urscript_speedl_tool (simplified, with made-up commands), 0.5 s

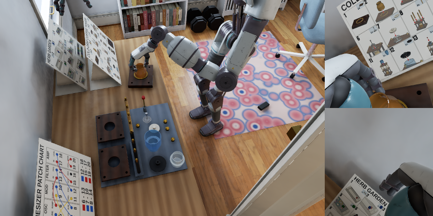R -440 700 1150, 0 100 0, -91 0 -41, 119, tips 21 -14 152, 30 130 154, 6 130 155. L -141 1063 1112, -4 100 -1, 91 4 40, 44, tips 21 -25 153, 33 -89 155, 9 -90 154. Base. Camera 1162, 0 80 60, 100 1 0

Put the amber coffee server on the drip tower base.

right: speedl(in_tool([0.000, 0.000, 0.000, 0.00, 0.00, 0.00]), a=5)
right: rq_move(0)
right: set_thumb([0.000, 0.000, 0.000])
right: set_index([0.000, 0.000, 0.000])
right: set_middle([0.000, 0.000, 0.000])
left: speedl(in_tool([0.001, -0.001, -0.002, 0.00, 0.00, 0.00]), a=5)
left: rq_move(156)
left: set_thumb([-0.002, 0.029, 0.006])
left: set_index([0.002, -0.017, 0.002])
left: set_middle([0.000, -0.015, 0.002])
set_base([0.000, 0.000, 0.000])
